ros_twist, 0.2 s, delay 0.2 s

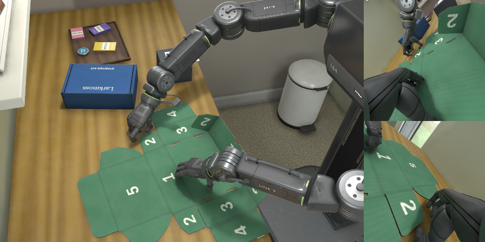R 699 -182 1, 12 7 -99, 84 53 14, 28, tips 12 11 91, 13 67 91, 5 36 62, -8 34 56, -18 33 50. L 592 36 13, 3 -2 -100, -54 84 -3, 81, tips 13 10 103, 18 -89 104, 3 -90 105, -11 -90 102, -24 -88 86. Base. Camera 857 609 958, -24 -63 -74, -94 34 1

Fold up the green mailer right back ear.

right_twist: {linear: {x: -0.003, y: 0.018, z: -0.001}, angular: {x: 0.00, y: 0.00, z: 0.00}}
right_gripper: {position: 0.029}
right_thumb: {thumb_x: 0.000, thumb_y: 0.000, thumb_z: 0.000}
right_index: {index_x: 0.000, index_y: 0.000, index_z: 0.000}
right_middle: {middle_x: 0.000, middle_y: 0.000, middle_z: 0.000}
right_ring: {ring_x: 0.000, ring_y: 0.000, ring_z: 0.000}
right_little: {little_x: 0.000, little_y: 0.000, little_z: 0.000}
left_twist: {linear: {x: 0.000, y: 0.000, z: 0.000}, angular: {x: 0.00, y: 0.00, z: 0.00}}
left_gripper: {position: 0.072}
left_thumb: {thumb_x: 0.000, thumb_y: 0.000, thumb_z: 0.000}
left_index: {index_x: 0.000, index_y: 0.000, index_z: 0.000}
left_middle: {middle_x: 0.000, middle_y: 0.000, middle_z: 0.000}
left_ring: {ring_x: 0.000, ring_y: 0.000, ring_z: 0.000}
left_little: {little_x: 0.000, little_y: 0.000, little_z: 0.000}
cmd_vel: {linear: {x: 0.000, y: 0.000}, angular: {z: 0.00}}
